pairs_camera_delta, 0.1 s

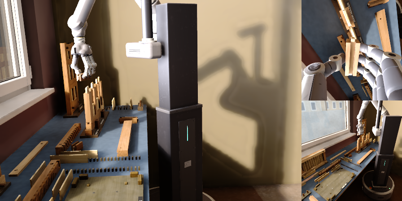R -381 -150 1697, 7 97 21, 91 2 -41, 24, tips 0 -25 175, 30 23 178, 0 23 178, -30 22 178. Base. Camera 529, -4 -98 -21

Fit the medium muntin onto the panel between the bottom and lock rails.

position x=+9 y=-2 z=+4 rotation rx=-0.6 ry=-8.5 rz=-2.0 grip=-15 thumb thumb_x=+0 thumb_y=+19 thumb_z=-8 index index_x=+0 index_y=-11 index_z=-4 middle middle_x=+0 middle_y=-12 middle_z=-3 ring ring_x=+0 ring_y=-13 ring_z=-4
